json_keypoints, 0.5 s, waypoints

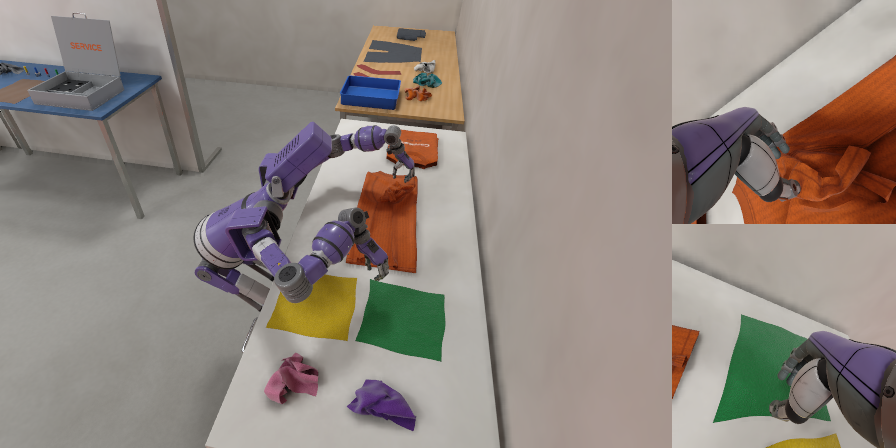R 534 -235 923, 0 0 -100, 87 -50 0, 30, tips 15 24 124, 21 69 125, 4 70 125, -12 70 121. L 614 407 893, -20 1 -98, -98 4 20, 40, tips 15 -19 125, 21 -74 125, 4 -74 126, -12 -75 122. Base. Camera 514 -1187 1956, -10 75 -66, 99 14 2
{"right": {"points": [534.5, -235.1, 1042.7, 512.4, -222.6, 922.8, 556.0, -247.6, 922.7], "thumb": [14.8, 24.2, 124.2], "index": [20.7, 69.3, 125.2], "middle": [3.7, 69.8, 125.1], "ring": [-12.4, 69.6, 121.5]}, "left": {"points": [638.3, 405.3, 1010.1, 584.4, 407.9, 898.7, 643.1, 405.4, 886.5], "thumb": [15.1, -19.3, 124.5], "index": [21.0, -74.1, 125.2], "middle": [4.1, -74.5, 125.6], "ring": [-12.5, -74.8, 121.8]}, "base": [0.0, 0.0, 0.000]}

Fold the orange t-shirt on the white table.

{"right": {"points": [534.6, -235.2, 1042.7, 512.5, -222.7, 922.7, 555.9, -247.7, 922.6], "thumb": [14.7, 23.6, 124.3], "index": [20.7, 69.8, 125.3], "middle": [3.7, 70.1, 125.3], "ring": [-12.4, 69.7, 121.4]}, "left": {"points": [635.9, 403.4, 971.4, 581.9, 405.1, 860.1, 640.6, 402.6, 847.8], "thumb": [15.2, -19.2, 124.5], "index": [21.0, -74.2, 125.2], "ring": [-12.4, -74.9, 121.8]}}
